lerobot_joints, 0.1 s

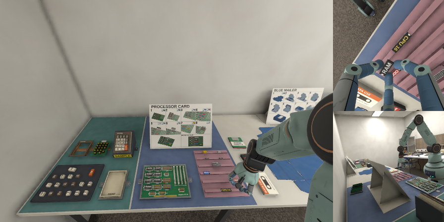R joints 23 18 123 7 31 -37, 345 -153 58, 0 0 -100, 99 15 0, 22, tips 0 -19 147, 16 10 146, -16 10 146. Torso joints 246. Base. Camera 63 207 690, 83 -3 -56, -4 -100 0
{"j1.pos": 22.8, "j2.pos": 17.6, "j3.pos": 123.2, "j4.pos": 7.2, "j5.pos": 31.2, "j6.pos": -37.5, "grip.pos": 16, "thumb_x.pos": 0.0, "thumb_y.pos": -19.4, "thumb_z.pos": 146.8, "index_x.pos": 16.1, "index_y.pos": 10.1, "index_z.pos": 146.4, "middle_x.pos": -15.9, "middle_y.pos": 10.1, "middle_z.pos": 146.2, "t1.pos": 246.0, "forward.pos": 0.0, "left.pos": 0.0, "turn_left.pos": 0.0}

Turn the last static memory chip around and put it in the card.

{"j1.pos": 17.2, "j2.pos": 15.1, "j3.pos": 125.0, "j4.pos": 5.5, "j5.pos": 31.4, "j6.pos": -48.0, "grip.pos": 13, "thumb_x.pos": 0.0, "thumb_y.pos": -17.9, "thumb_z.pos": 146.0, "index_x.pos": 15.9, "index_y.pos": 8.8, "index_z.pos": 145.9, "middle_x.pos": -15.7, "middle_y.pos": 9.3, "middle_z.pos": 145.7, "t1.pos": 246.0, "forward.pos": -0.1, "left.pos": 0.0, "turn_left.pos": 0.0}
